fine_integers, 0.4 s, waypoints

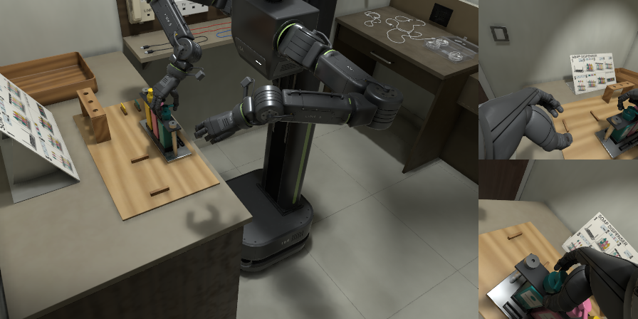R 456 39 967, -1 -1 -100, 99 14 -1, 44, tips 13 11 104, 20 67 105, 6 67 105, -8 34 55, -18 33 50. L 440 297 1060, 1 -66 -76, -100 -1 0, 36, tips 12 -15 104, 20 -63 106, 5 -63 106, -9 -34 56, -18 -33 50. Base. Camera 818 1045 1698, -41 -63 -66, -86 51 4
45557,3881,96723,20654,23665,-149,4367,1252,1090,10449,1969,6708,10497,574,6725,10550,-828,3365,5534,-1817,3307,4952,43959,29746,105976,18177,-17955,6754,3586,1229,-1499,10420,1968,-6343,10571,500,-6347,10551,-871,-3401,5566,-1835,-3273,5012,0,0,0

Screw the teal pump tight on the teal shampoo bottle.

45791,3570,96672,9743,29895,15,4325,1252,1036,10448,1970,6678,10493,571,6731,10546,-830,3385,5487,-1803,3314,4962,44051,29608,105979,18215,-18036,6767,3587,1277,-1433,10503,1968,-6338,10573,498,-6419,10549,-874,-3405,5564,-1816,-3270,5020,28,9,-1
